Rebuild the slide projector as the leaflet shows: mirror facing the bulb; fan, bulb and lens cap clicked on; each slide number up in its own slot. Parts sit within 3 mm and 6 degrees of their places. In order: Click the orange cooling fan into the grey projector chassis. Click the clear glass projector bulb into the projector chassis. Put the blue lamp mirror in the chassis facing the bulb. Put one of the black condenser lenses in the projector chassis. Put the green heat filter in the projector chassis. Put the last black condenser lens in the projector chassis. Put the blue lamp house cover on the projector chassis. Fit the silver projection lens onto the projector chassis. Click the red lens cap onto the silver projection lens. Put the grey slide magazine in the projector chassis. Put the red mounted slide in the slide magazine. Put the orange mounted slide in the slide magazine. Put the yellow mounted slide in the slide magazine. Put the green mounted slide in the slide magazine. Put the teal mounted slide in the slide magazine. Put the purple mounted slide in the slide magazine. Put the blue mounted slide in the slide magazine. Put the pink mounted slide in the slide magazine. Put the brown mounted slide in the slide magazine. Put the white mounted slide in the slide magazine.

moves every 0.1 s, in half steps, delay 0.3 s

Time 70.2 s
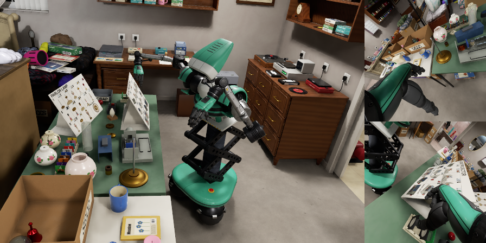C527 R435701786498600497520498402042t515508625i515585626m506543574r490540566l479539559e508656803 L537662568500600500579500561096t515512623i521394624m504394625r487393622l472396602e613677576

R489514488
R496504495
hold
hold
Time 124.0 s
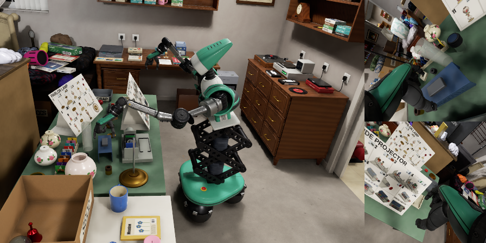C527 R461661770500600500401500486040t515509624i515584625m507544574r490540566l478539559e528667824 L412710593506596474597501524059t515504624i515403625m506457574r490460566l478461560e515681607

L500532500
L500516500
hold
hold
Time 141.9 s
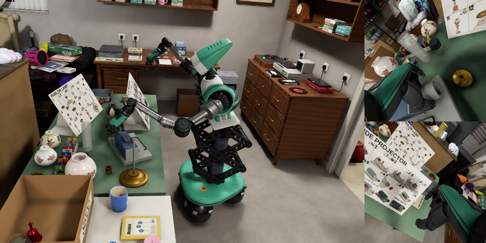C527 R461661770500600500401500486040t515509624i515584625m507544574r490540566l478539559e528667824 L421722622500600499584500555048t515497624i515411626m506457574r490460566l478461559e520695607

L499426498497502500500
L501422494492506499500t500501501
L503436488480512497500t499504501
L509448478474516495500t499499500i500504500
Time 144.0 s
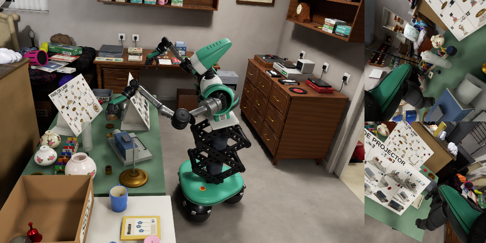C527 R459661773499600500401499488040t515509624i515584625m507544574r490540566l478539559e526667826 L420689613501592461595511528040t515491625i515416626m506456574r490460566l478461560e511679605

B535488475
B534488475
L500500503 B532489476
B529490478
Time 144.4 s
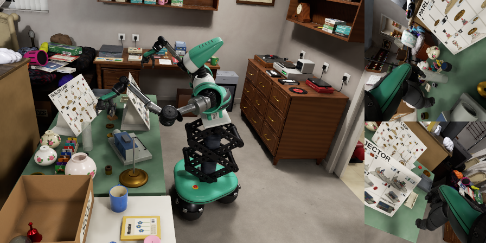C527 R450661784499600500400499495040t515509624i515584625m507544574r490540566l478539559e521667833 L400690627499592460597511522040t515491625i515416626m506456574r490460566l478461560e490679613

B525492481
B520494486
B513496491
B506498496
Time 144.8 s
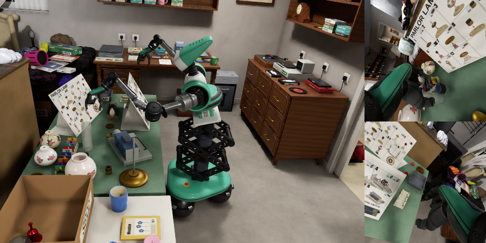C527 R442661797500600499400500501040t515509624i515584625m507544574r490540566l478539559e516667840 L381690644496592460598511515040t515491625i515416626m506456574r490460566l478461560e471679623

hold
hold
hold
hold
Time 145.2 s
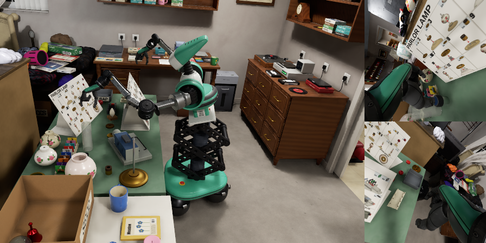C527 R439662801500600499400500504040t515509624i515584625m507544574r490540566l478539559e515667842 L375690649496592460599510513040t515491625i515416626m506456574r490460566l478461560e466679626

hold
hold
hold
L506506485494504499500
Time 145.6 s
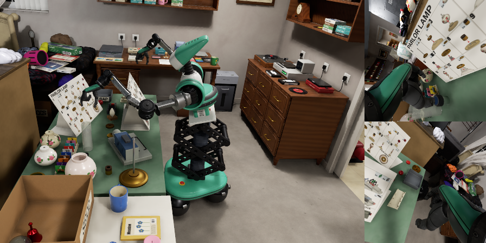C527 R439661801500600500400500504040t515509624i515584625m507544574r490540566l478539559e515667842 L375690649495592461599511513040t515491625i515416626m506456574r490460566l478461560e466679625

L510514467487508500500
L514524449478512501500
L517532440473516500500
L516538435472518499500
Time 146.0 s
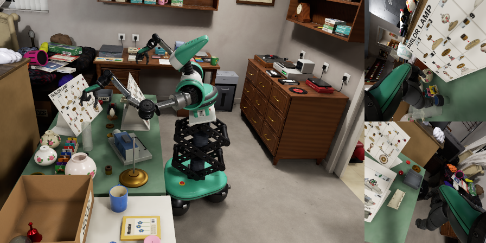C527 R439661801500600500400500504040t515509624i515584625m507544574r490540566l478539559e515667842 L376691647495591458599511511040t515491625i515416626m506456574r490460566l478461560e468680623

L513540440472518499500
L508540451471518502500
L504538462471518502500
L500534473472518499500
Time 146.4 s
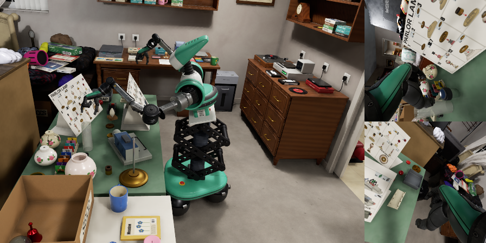C527 R439661801500600500400500504040t515509624i515584625m507544574r490540566l478539559e515667842 L379696636490582444599512499040t515491625i515416626m506456574r490460566l478461560e475682615

L500528483472518499500
L498524491470518500500
L498522497471518502500
L498518501471516502500
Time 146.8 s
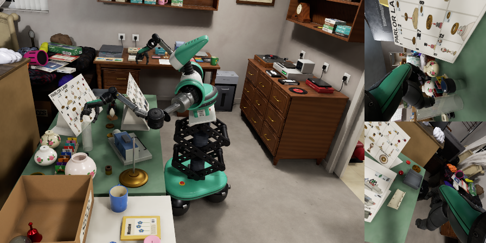C527 R439661801500600500400500504040t515509624i515584625m507544574r490540566l478539559e515667842 L379705626480567429598509481040t515491625i515416626m506456574r490460566l478461560e482685608

L500518503473516500500
L500514503477514500500e505496494
L501508502483510500500
L500502500
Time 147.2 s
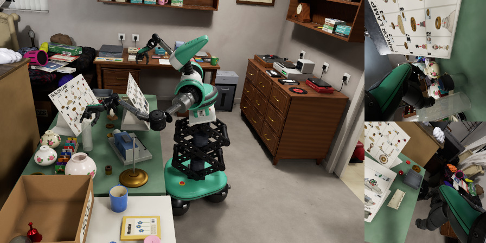C527 R439661801500600500400500504040t515509624i515584625m507544574r490540566l478539559e515667842 L379709625470551419595504468040t515491625i515416626m506456574r490460566l478461560e484686606

L500502500497502500500
hold
hold
hold
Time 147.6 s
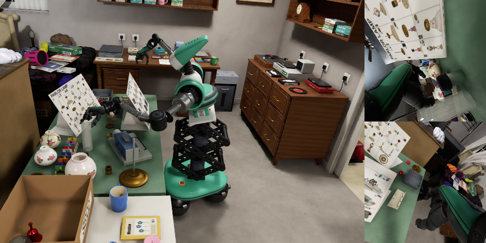C527 R439661801500600500400500504040t515509624i515584625m507544574r490540566l478539559e515667842 L378710625465542416592501462040t515491625i515416626m506456574r490460566l478461560e485686605

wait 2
L504514499
L510532500
L510548500
L506550501
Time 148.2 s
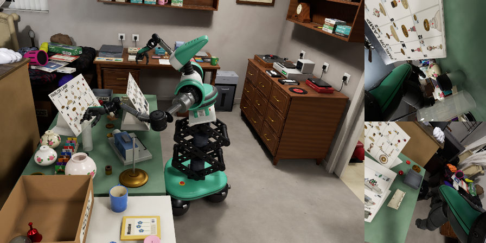C527 R439661801500600500400500504040t515509624i515584625m507544574r490540566l478539559e515667842 L378710626465542416592500461040t515491625i515416626m506456574r490460566l478461560e485686605

L503544500
L500528500
L500514500
hold
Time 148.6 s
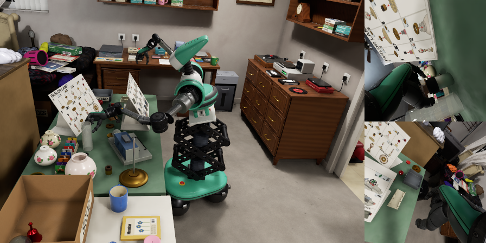C527 R439661801500600500400500504040t515509624i515584625m507544574r490540566l478539559e515667842 L380720626465542416592500461040t515491625i515416626m506456574r490460566l478461560e486688606

hold
Lt500497500i500502500
Lt500494500i500504500
hold
Li500504500
Lt500497500i500505500
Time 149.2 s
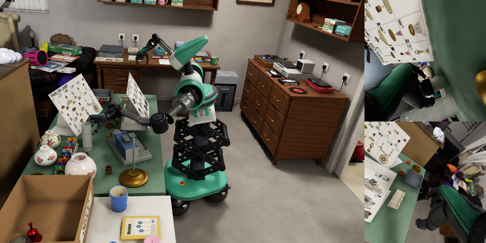C527 R439661801500600500400500504040t515509624i515584625m507544574r490540566l478539559e515667842 L380723626465542416592500461038t515489625i515417626m506456574r490460566l478461560e486690606

Lt500497500i500505500
Lt500496500i500506500
Lt500496500i500506500
Lt500496500i500501500
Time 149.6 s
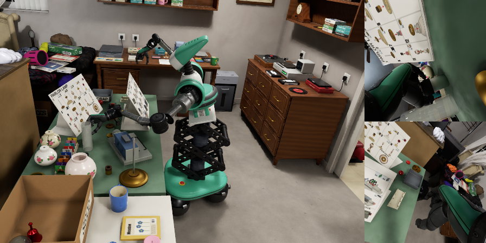C527 R439661801500600500400500504040t515509624i515584625m507544574r490540566l478539559e515667842 L380723626465542416592500461030t515484625i515422626m506456574r490460566l478461560e486690606

Lt501490498i501510498m500500499r500500499l501500499
Lt501480496i502521495m500500497r500500497l501500497
Lt502472492i504530491
Lm500500497r500500497l501500497
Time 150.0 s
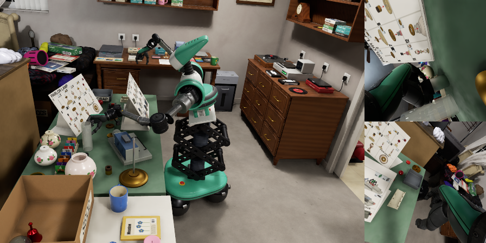C527 R439661801500600500400500504040t515509624i515584625m507544574r490540566l478539559e515667842 L380723626465542416592500461026t515482625i515424626m506457574r490460566l478461560e486690606

Lt503471491i504530490m500500497r500500497l500500498
Lm500500497r500500497l500500498
Lm500500497r500500497l500500498
hold
